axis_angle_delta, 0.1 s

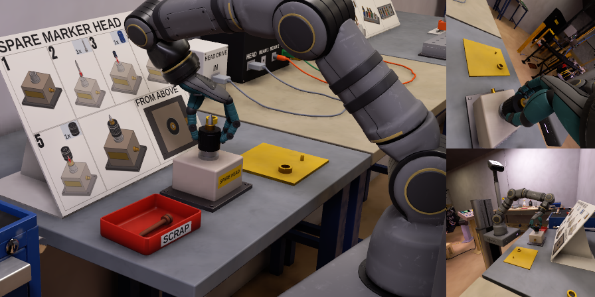R 456 -12 107, 0 -1 -100, -76 -65 0, 33, tips 13 14 104, 20 59 105, 5 60 105. Base. Camera -309 904 536, 59 -73 -36, -77 -64 5

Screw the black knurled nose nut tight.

position: 0.0 0.2 0.1; rotation: 0.03 -0.01 1.00 16.0; gripper: 3.6; thumb: -0.1 -0.2 0.0; index: 0.0 0.1 0.0; middle: 0.0 0.2 0.0
base: 0.0 0.0 0.0
